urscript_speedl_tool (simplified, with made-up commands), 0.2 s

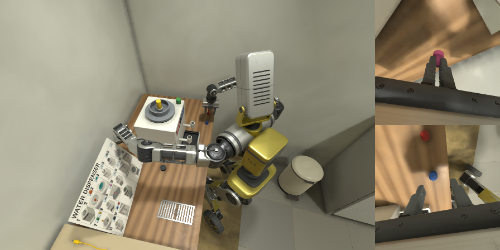R 153 957 933, 1 100 0, 99 -1 -11, 50. L -412 973 690, -15 95 28, -89 0 -46, 9. Base. Camera 1066, -1 76 65, 100 1 0

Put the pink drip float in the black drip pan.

right: speedl(in_tool([0.000, 0.000, 0.000, 0.00, 0.00, 0.00]), a=5)
right: rq_move(138)
left: speedl(in_tool([-0.063, -0.007, -0.181, 0.12, 0.18, 0.41]), a=5)
left: rq_move(255)
set_base([0.000, 0.000, 0.00])
